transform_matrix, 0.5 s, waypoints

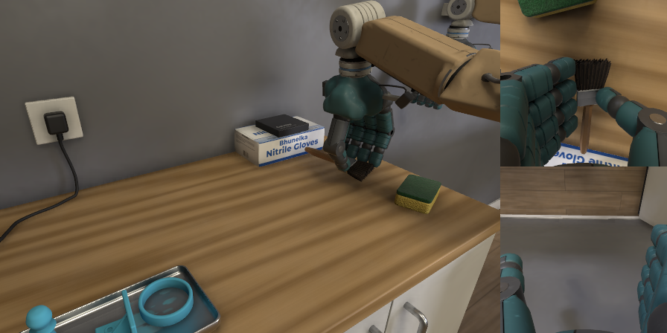R 663 -241 87, 0 0 -100, 0 100 0, 156, tips 0 -96 181, 43 93 184, 14 93 184, -14 93 184, -43 93 184. L 509 351 68, 1 -14 -99, -16 98 -14, 24, tips 0 30 180, 43 -20 183, 14 -20 183, -14 -20 183, -43 -20 183. Camera 54 899 369, 76 -48 -44, -53 -85 0
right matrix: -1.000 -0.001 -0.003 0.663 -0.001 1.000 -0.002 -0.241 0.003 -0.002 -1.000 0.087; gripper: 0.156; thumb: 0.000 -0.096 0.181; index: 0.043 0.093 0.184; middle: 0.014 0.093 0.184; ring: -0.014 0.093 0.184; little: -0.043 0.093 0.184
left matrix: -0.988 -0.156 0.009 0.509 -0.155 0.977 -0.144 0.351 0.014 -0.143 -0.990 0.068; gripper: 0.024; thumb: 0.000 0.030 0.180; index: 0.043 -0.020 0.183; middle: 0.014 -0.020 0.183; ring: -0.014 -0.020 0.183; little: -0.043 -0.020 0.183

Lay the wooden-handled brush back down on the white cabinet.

right matrix: -1.000 -0.001 -0.003 0.662 -0.001 1.000 -0.004 -0.241 0.003 -0.004 -1.000 0.087
left matrix: -0.871 -0.488 -0.061 0.411 -0.491 0.863 0.115 0.469 -0.003 0.131 -0.991 0.063; gripper: 0.009; thumb: 0.000 0.007 0.171; index: 0.043 -0.013 0.181; middle: 0.014 -0.012 0.181; ring: -0.014 -0.013 0.181; little: -0.043 -0.012 0.180
